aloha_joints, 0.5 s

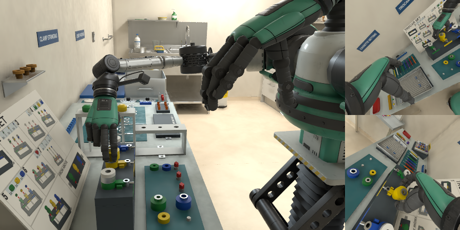R joints 84 24 -82 65 111 -68 -56, 553 -21 159, 0 0 -100, 0 100 0, 48, tips 15 15 124, 24 78 125, 6 78 125, -10 40 66, -21 39 60. L joints 90 90 -45 138 95 -95 48, 324 275 378, 0 0 -100, -100 0 0, 96, tips 15 12 123, 21 -106 124, 4 -106 125, -13 -107 122, -28 -104 102. Torso joints 343. Base. Camera 476 653 483, -11 -94 -32, -99 11 2
[1.578, 1.566, -0.783, 2.400, 1.654, -1.650, 0.838, 1.00, 0.015, 0.012, 0.123, 0.021, -0.106, 0.124, 0.004, -0.106, 0.125, -0.013, -0.107, 0.122, -0.028, -0.104, 0.102, 1.466, 0.422, -1.425, 1.130, 1.939, -1.193, -0.970, 0.50, 0.015, 0.015, 0.124, 0.024, 0.078, 0.125, 0.006, 0.078, 0.125, -0.010, 0.040, 0.066, -0.021, 0.039, 0.060, 0.343, 0.000, 0.000, 0.000]

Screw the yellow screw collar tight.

[1.579, 1.564, -0.782, 2.400, 1.653, -1.651, 0.839, 1.00, 0.015, 0.012, 0.123, 0.021, -0.106, 0.124, 0.004, -0.106, 0.125, -0.013, -0.107, 0.122, -0.028, -0.104, 0.102, 1.469, 0.468, -1.443, 1.217, 1.887, -1.108, -0.812, 0.22, 0.017, 0.039, 0.119, 0.023, 0.065, 0.123, 0.006, 0.066, 0.122, -0.010, 0.040, 0.064, -0.021, 0.039, 0.058, 0.343, 0.000, 0.000, 0.000]
